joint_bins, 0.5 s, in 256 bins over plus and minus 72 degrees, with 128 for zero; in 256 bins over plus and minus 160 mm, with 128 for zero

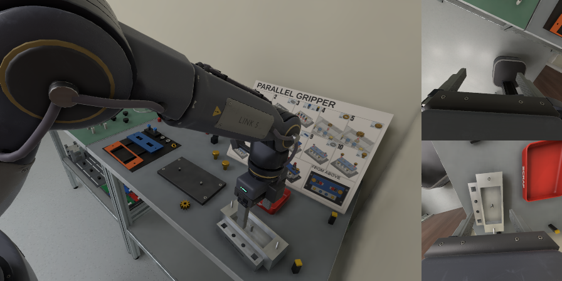R joints 38 32 0 74 -18 63 -94, 443 -542 94, 0 0 -100, 89 -45 0, 76. L joints -1 12 -3 93 -20 74 3, 434 296 230, 0 0 -100, 0 -100 0, 110. Torso joints 527. Base. Camera 93 -574 494, 78 33 -53, 41 -91 4

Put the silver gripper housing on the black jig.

130 135 127 130 127 120 129 176 128 128 128 128 128 128 128 255 128 128 128 128
